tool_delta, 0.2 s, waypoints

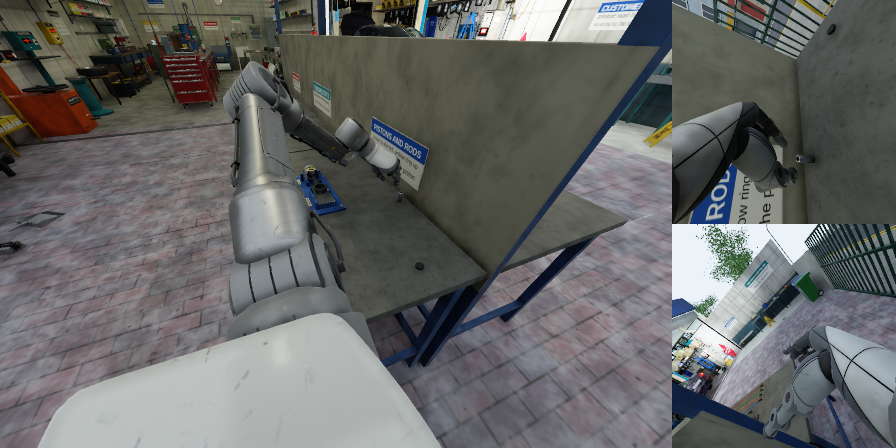R 489 37 118, 1 22 98, 99 11 -3, 104, tips 9 -10 133, 25 112 135, 7 113 135, -11 113 131. L 197 420 740, 37 84 40, -79 5 62, 21, tips 14 -25 134, 17 -76 135, 7 -47 79, -11 -43 71. Base. Head 71 40. Camera 535, 0 65 76, 100 0 0

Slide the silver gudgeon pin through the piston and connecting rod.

R500500501500500500500 L493479524506496507496t500496500i500504500m500500502r499500500 E500500
